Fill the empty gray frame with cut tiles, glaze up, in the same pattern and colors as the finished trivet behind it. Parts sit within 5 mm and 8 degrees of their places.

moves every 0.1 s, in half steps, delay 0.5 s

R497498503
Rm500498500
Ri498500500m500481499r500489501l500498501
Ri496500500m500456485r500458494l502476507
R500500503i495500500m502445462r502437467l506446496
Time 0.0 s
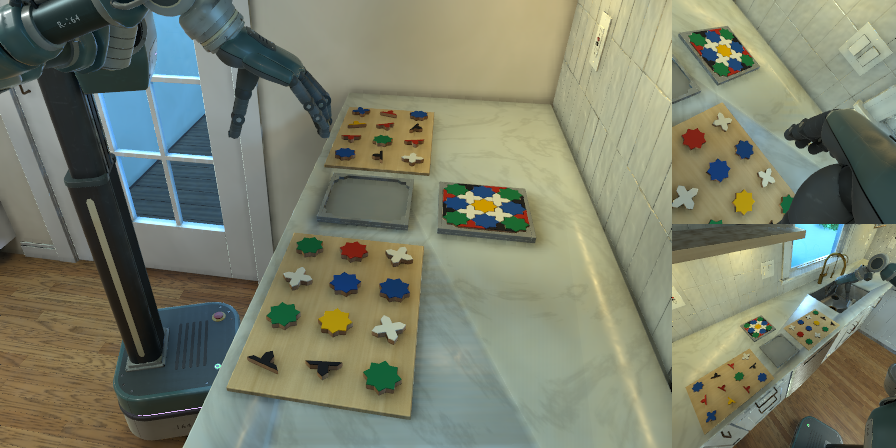C534 R478572412500600501599499517096t515488623i521606624m504606625r487607622l472604602e377549417

Rm502458456r503449447l507439468
Ri498500500m502482469r502476456l505461455
Rr501496479l501489465
Rm500499494l500501483
Ri500499500m500500495r500501495
Rt500506501i500494501r500501496l501500497
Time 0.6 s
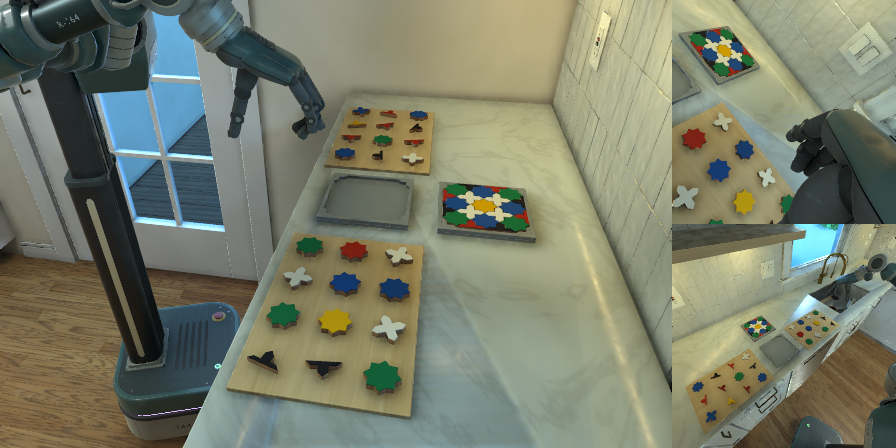C534 R478572412500600501599500517081t515488623i517606624m504562610r488563614l474577609e377549417

R499502501t500511501i500489501
Rt500512501i500486498
Rt500511499i499488494
Rt500508497i499493495
Rt500505496
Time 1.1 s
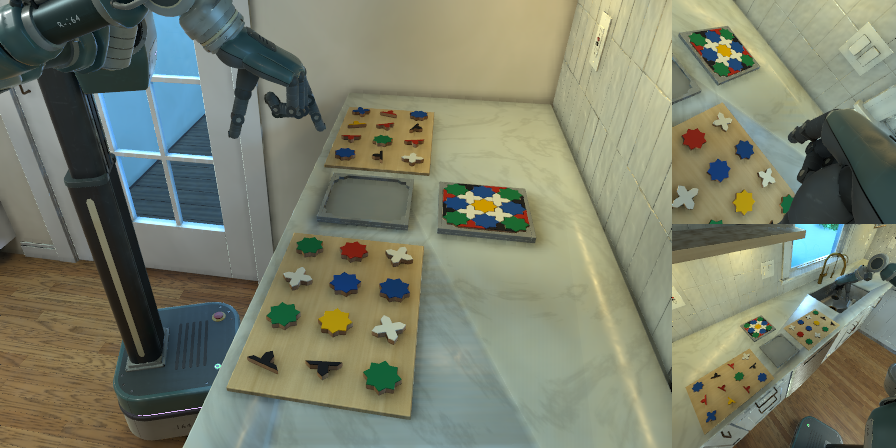C534 R479572412500600501599500517071t515488623i516605624m506543576r490540569l478539561e378549417

Rt500504499i500498500
Rt500509502i501491500m500500498r500500498l500500498
R499498504t499501498i500500499m501500500r500500499l500500499
R497498506t500504498i500498500
Rt501508496i501495499m500500498r500501498l500500498
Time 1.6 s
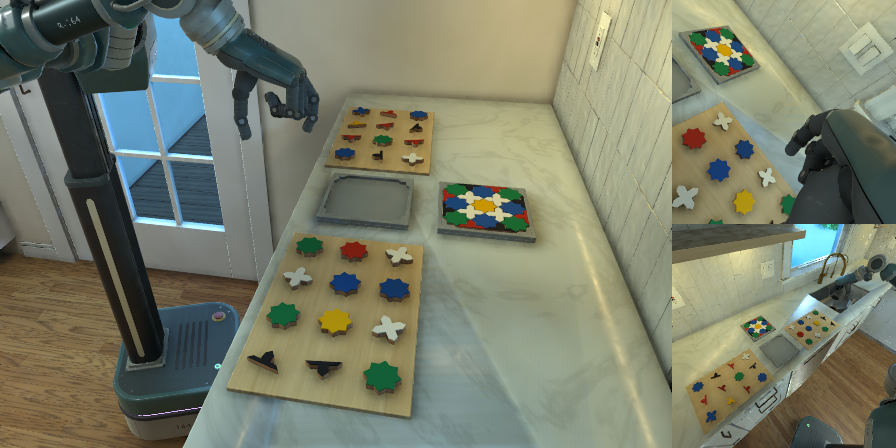C534 R479572412500600501599500517046t515504623i515586620m506544574r490540566l479539560e377549417

Rt500497498i500503500m499500500r500500501l500500501
Rt498494499
Rt498493499m500500502
Rt500497499
R497508503t500499500e500510500
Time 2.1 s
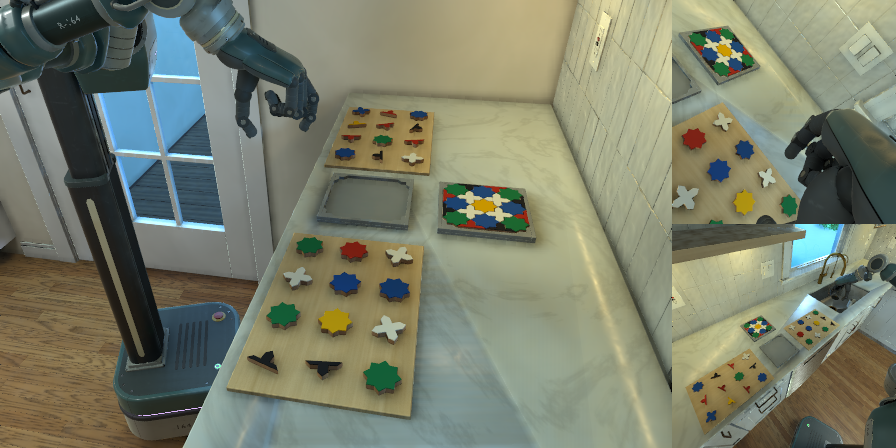C534 R478572412500600501599500517038t515510621i515583619m507544574r490540565l479539559e377549417

R497522503t501499500e501526499
R497538503e500534500
R500550503e500540500
R500548503e500544500
R500540503e503544500
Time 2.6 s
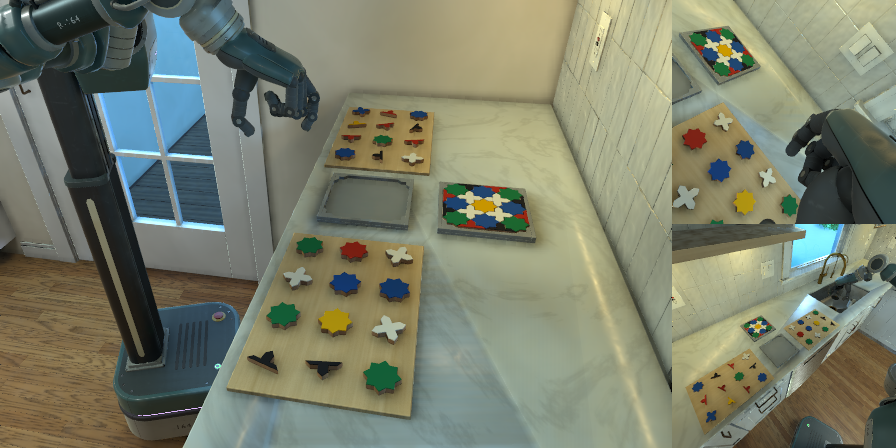C534 R478572412500600501599500517042t514508619i515586619m506544574r490540566l479539560e377549417

R497542503e503546500
R497544503e501548499
R499536501e503542500
R499536501e503540500
R499540501e503544500
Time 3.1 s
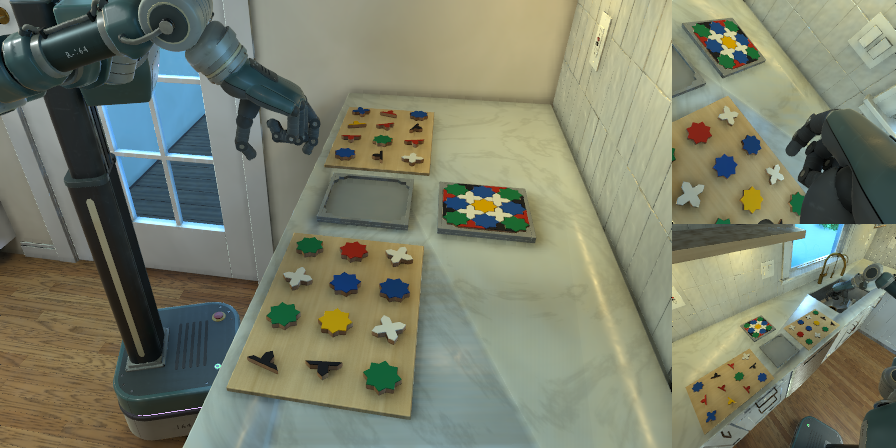C534 R478582412500600501599499517043t515507619i515586619m506544574r490540566l479539560e377557417

R497532503e506546500
R499518501e503532500
R500504503e503512500
Re504504498
hold
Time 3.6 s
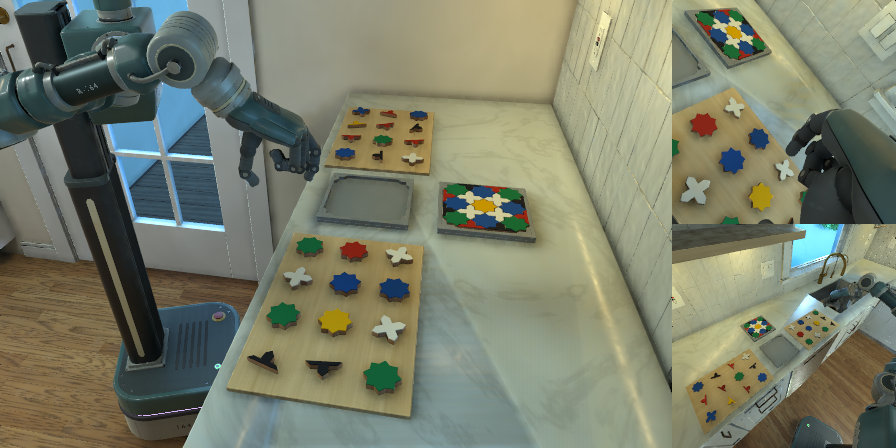C534 R478593412500600501599500517043t515507619i515586619m506544574r490540566l479539560e377568417

hold
hold
B505501500
B516505499
B530510497
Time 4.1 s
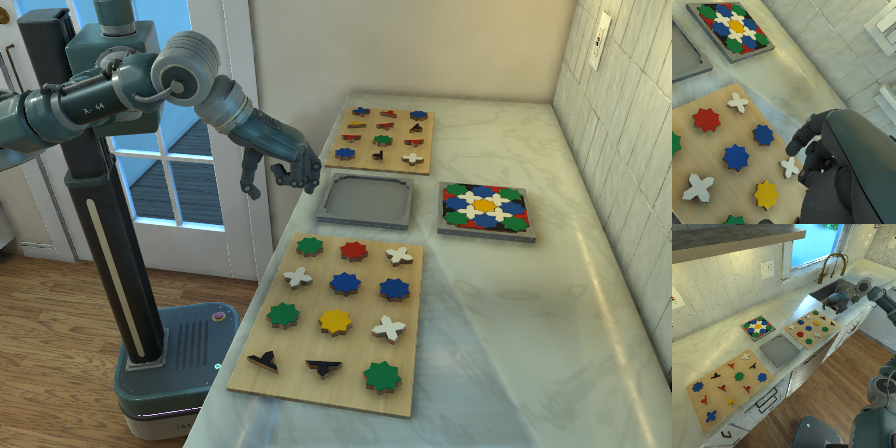C534 R478598412500600501599499517043t515507619i515586619m506544574r490540566l479539560e377575417

B541513497
B545514497
B541513498
B530510497
B514505498
